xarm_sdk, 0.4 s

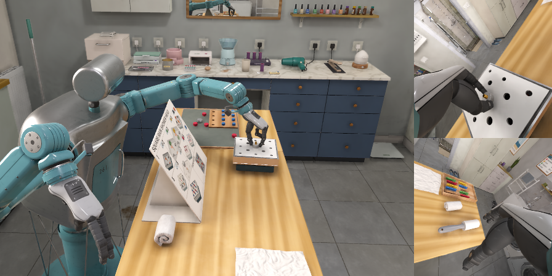R 466 -553 1072, 0 0 -100, 87 -50 0, 96, tips 15 -12 123, 21 106 124, 4 106 125. L 695 274 922, 0 0 -100, -99 12 0, 11, tips 15 -28 124, 15 -62 126, 7 -45 62. Base. Camera 836 -1047 1588, -23 87 -44, 97 26 1
right.set_servo_cartesian([465.6, -552.5, 1072.2, 180.0, 0.0, 59.9])
right.set_gripper_position(850)
right.move_thumb(15.0, -12.0, 123.1)
right.move_index(21.2, 105.6, 124.3)
right.move_middle(4.0, 106.3, 125.3)
left.set_servo_cartesian([695.2, 273.7, 922.3, -180.0, -0.2, -96.7])
left.set_gripper_position(94)
left.move_thumb(15.1, -27.9, 124.2)
left.move_index(15.3, -62.1, 125.5)
left.move_middle(6.9, -44.8, 62.3)
base.move(0.0, 0.0, 0.0)

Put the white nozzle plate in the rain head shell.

right.set_servo_cartesian([465.5, -552.6, 1072.2, 180.0, 0.0, 59.9])
left.set_servo_cartesian([695.1, 273.7, 924.7, -180.0, -0.2, -96.7])
left.set_gripper_position(125)
left.move_thumb(15.1, -24.8, 124.4)
left.move_index(15.3, -65.3, 125.9)
left.move_middle(6.8, -44.3, 63.0)
